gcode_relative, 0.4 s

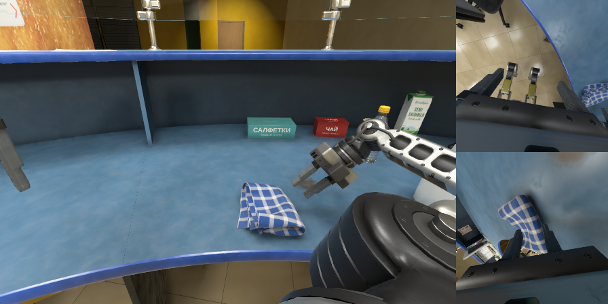R 189 -551 71, 56 39 -73, -66 -32 -68, 40. L 402 -32 272, 0 0 -100, 0 -100 0, 110. Camera 93 -75 408, 52 -72 -46, -81 -58 0

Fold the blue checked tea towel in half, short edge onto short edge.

T1 G91 G1 X15.1 Y8.6 Z25.5 A-3.0 B16.0 C-26.4 S40.2
T2 G91 G1 X0.0 Y-0.1 Z0.0
